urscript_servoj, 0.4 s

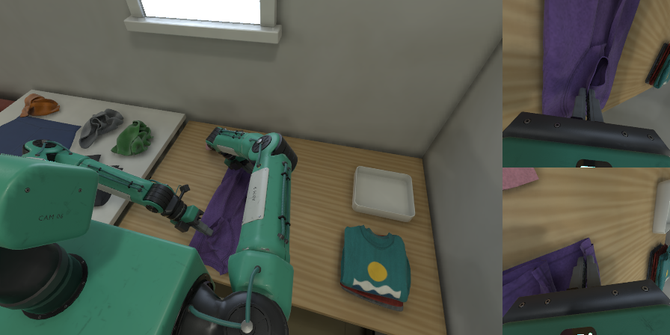R joints 84 -6 -125 52 87 -94 60, 666 -71 30, 0 -64 -77, 0 -77 64, 4. L joints 68 41 -106 126 56 -37 92, 370 10 44, -1 -64 -77, 0 -77 64, 4. Torso joints 626. Base. Camera 35 -288 871, 60 22 -77, 28 -96 -5
servoj([1.4720, -0.1046, -2.1859, 0.9145, 1.5111, -1.6341, 1.0536]) # right
rq_move(247) # right
servoj([1.1823, 0.7206, -1.8527, 2.2005, 0.9835, -0.6384, 1.6031]) # left
rq_move(247) # left
set_torso([0.626])
set_base([0.000, 0.000, 0.0000])

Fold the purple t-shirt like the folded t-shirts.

servoj([1.4733, -0.0998, -2.1857, 0.9192, 1.5101, -1.6327, 1.0540]) # right
rq_move(255) # right
servoj([1.1826, 0.7168, -1.8508, 2.2005, 0.9827, -0.6424, 1.6072]) # left
rq_move(241) # left
set_base([0.000, 0.000, -0.0002])
